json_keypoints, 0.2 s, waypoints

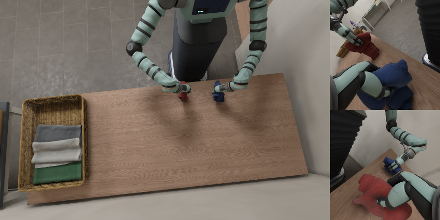R 472 -167 116, 0 -1 -100, 5 100 -1, 12, tips 12 25 105, 18 49 106, 3 49 105. L 481 59 62, 0 14 -99, 2 99 14, 14, tips 13 -26 104, 18 -51 105, 4 -53 105. Base. Camera 792 -304 1186, -20 1 -98, 10 99 -1
{"right": {"points": [472.6, -165.6, 236.2, 471.7, -182.9, 116.4, 473.1, -150.9, 116.0], "thumb": [11.9, 24.6, 104.6], "index": [17.8, 49.0, 105.7], "middle": [3.4, 49.4, 105.0]}, "left": {"points": [480.4, 42.4, 180.7, 480.9, 75.6, 64.2, 480.3, 42.2, 59.5], "thumb": [12.9, -25.5, 104.4], "index": [17.8, -51.2, 105.1], "middle": [3.8, -52.6, 105.3]}, "base": [0.0, 0.0, 0.000]}

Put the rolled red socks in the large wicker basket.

{"right": {"points": [473.0, -171.8, 223.1, 472.0, -189.2, 104.0, 472.9, -169.3, 102.7], "thumb": [14.0, 37.8, 100.8], "index": [17.2, 40.8, 103.0], "middle": [3.6, 45.8, 103.9]}, "left": {"points": [481.0, 45.8, 191.5, 481.1, 70.5, 73.6, 480.7, 50.2, 71.1], "thumb": [13.6, -36.7, 101.2], "index": [16.9, -44.1, 102.8], "middle": [3.9, -48.6, 103.5]}, "base": [0.0, 0.1, 0.000]}
